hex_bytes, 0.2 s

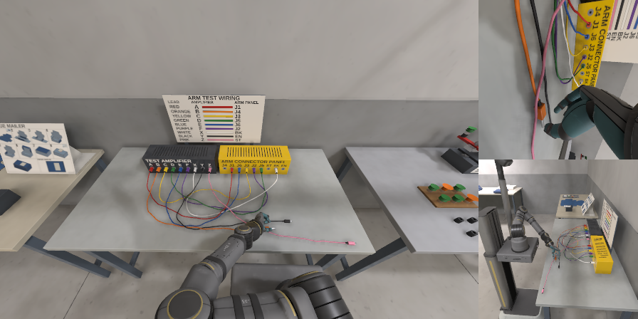R 135 730 330, 70 71 2, -2 0 100, 14, tips 13 21 104, 13 58 105, 6 37 62. Base. Camera 761, 0 70 72, 100 0 0

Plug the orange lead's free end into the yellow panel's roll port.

83080585F800800800D49800800800800800800800800800800800800
